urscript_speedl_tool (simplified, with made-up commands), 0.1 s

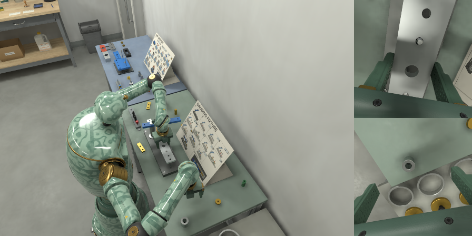R 33 1041 514, 0 100 -1, 98 0 20, 110. L -101 1139 897, -3 100 5, 92 1 39, 56. Base. Camera 1252, -1 71 70, 100 2 0

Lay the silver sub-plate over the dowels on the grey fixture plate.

right: speedl(in_tool([0.000, 0.000, 0.000, 0.00, 0.00, 0.00]), a=5)
right: rq_move(0)
left: speedl(in_tool([-0.003, 0.005, 0.024, 0.00, 0.00, 0.00]), a=5)
left: rq_move(149)
set_base([0.000, 0.000, 0.00])
